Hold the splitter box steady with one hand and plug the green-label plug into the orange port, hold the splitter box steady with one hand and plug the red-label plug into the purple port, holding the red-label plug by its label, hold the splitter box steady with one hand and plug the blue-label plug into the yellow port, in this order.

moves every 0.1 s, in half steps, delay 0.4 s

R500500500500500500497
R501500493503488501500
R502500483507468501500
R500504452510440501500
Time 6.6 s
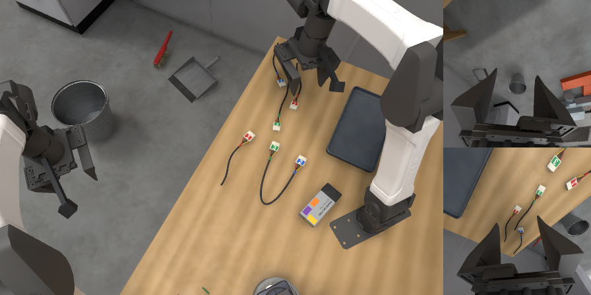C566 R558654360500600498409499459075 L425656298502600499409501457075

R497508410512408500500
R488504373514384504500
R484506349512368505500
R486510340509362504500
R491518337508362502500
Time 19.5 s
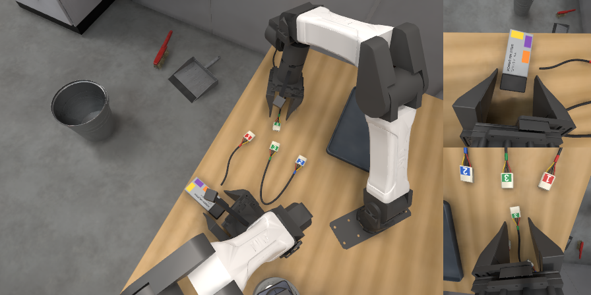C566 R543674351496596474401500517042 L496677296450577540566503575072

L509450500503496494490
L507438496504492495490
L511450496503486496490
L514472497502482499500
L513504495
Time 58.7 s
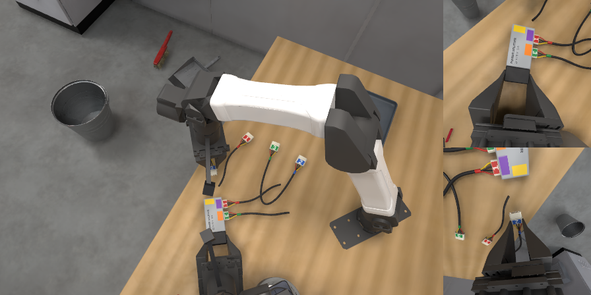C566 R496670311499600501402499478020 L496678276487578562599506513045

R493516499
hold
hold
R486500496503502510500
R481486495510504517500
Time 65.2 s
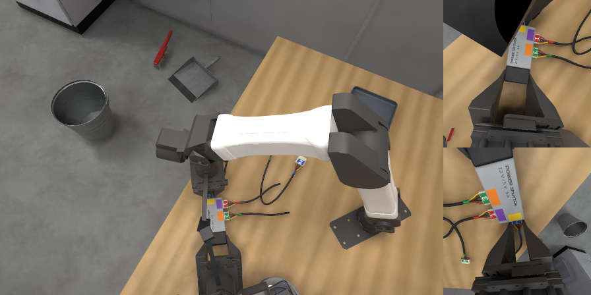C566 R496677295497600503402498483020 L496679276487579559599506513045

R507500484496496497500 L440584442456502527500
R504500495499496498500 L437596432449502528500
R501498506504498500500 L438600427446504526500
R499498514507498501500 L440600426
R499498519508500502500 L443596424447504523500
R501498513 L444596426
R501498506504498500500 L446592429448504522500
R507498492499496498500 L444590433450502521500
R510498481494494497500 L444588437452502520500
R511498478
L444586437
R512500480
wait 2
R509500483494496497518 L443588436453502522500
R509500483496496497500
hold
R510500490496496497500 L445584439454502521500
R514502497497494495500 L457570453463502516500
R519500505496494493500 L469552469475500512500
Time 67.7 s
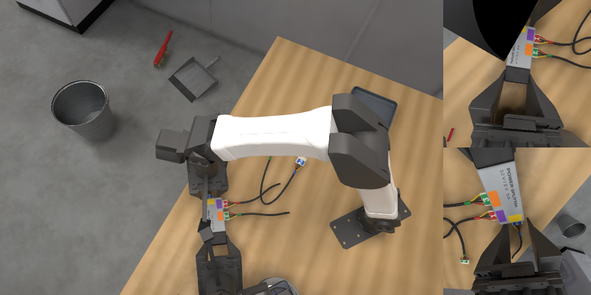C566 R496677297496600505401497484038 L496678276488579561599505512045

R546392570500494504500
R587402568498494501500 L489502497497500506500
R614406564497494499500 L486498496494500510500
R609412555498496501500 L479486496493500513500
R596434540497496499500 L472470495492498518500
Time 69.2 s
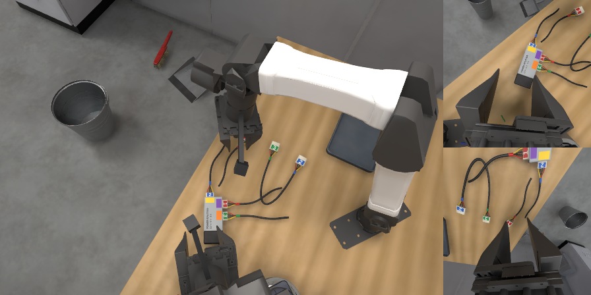C566 R513654320496600505401497484038 L487661279479579558597509523067

hold
hold
hold
hold
hold
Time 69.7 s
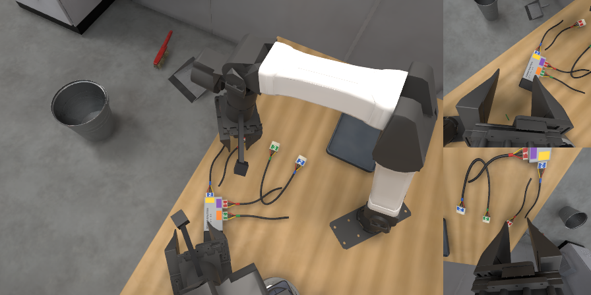C566 R513654320496600505401497484038 L484657279476579556596510527067

hold
hold
hold
hold
hold
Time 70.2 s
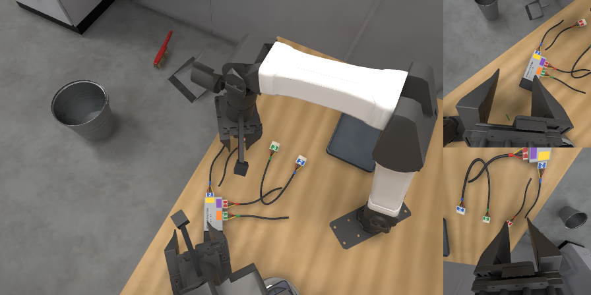C566 R513654320496600505401497484038 L483657279476579556596511527067

hold
hold
hold
hold
hold
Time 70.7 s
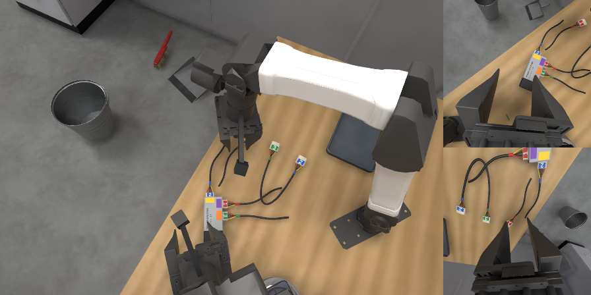C566 R513654320496600505401497484038 L483657279476579556596510527067

done
